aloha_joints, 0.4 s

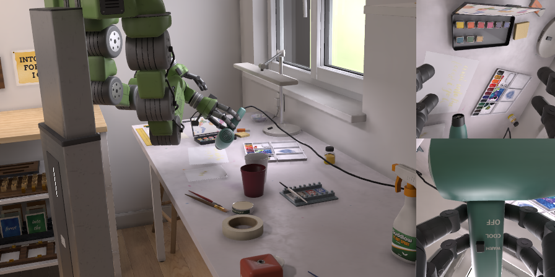R joints -55 14 22 77 69 136 76, 507 46 153, 63 -54 -56, 27 82 -50, 29, tips 19 -22 146, 18 23 146, -18 23 146, -18 -22 146. L joints 37 -4 62 70 149 151 -89, 517 381 208, 43 -27 -86, 89 -3 45, 109, tips 19 63 147, 18 -62 147, -18 -63 146, -18 63 147. Torso joints 652. Base. Camera -527 -1574 649, 48 84 -27, 86 -51 -5
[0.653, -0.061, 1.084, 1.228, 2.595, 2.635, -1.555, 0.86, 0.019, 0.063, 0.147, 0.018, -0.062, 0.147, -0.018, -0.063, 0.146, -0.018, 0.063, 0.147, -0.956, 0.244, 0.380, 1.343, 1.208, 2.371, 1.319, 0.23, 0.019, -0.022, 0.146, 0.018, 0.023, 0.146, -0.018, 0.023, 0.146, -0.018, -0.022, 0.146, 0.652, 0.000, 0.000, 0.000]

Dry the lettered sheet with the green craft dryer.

[0.653, -0.062, 1.083, 1.228, 2.595, 2.635, -1.555, 0.86, 0.019, 0.063, 0.146, 0.018, -0.063, 0.147, -0.018, -0.063, 0.146, -0.018, 0.063, 0.147, -0.953, 0.189, 0.405, 1.394, 1.193, 2.386, 1.285, 0.11, 0.019, 0.010, 0.131, 0.017, -0.024, 0.117, -0.019, -0.024, 0.115, -0.019, 0.023, 0.117, 0.652, 0.000, 0.000, 0.000]
